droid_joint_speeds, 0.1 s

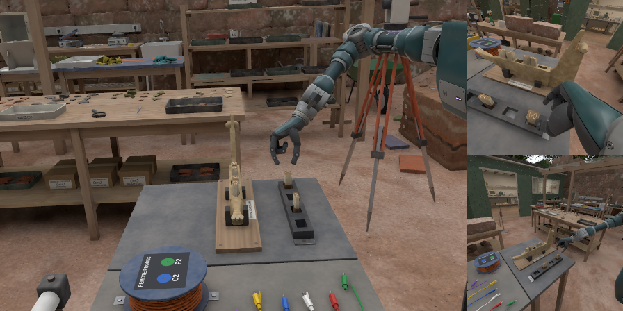R joints 91 67 -120 117 -141 22 -91, 496 -144 101, -1 50 -87, 100 5 2, 20, tips 15 22 124, 15 71 125, 7 43 74, -10 41 66, -22 39 59. Torso joints 778. Base. Camera 598 1024 558, 4 -94 -35, -100 -3 -4

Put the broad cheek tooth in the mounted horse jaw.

[-0.15, -0.03, 0.13, 0.01, -0.05, 0.11, 0.00, 0.79, 0.000, 0.000, 0.000, 0.000, 0.000, 0.000, 0.000, 0.000, 0.000, 0.000, 0.000, 0.000, 0.000, 0.000, 0.000, -0.016, 0.000, 0.000, 0.00]
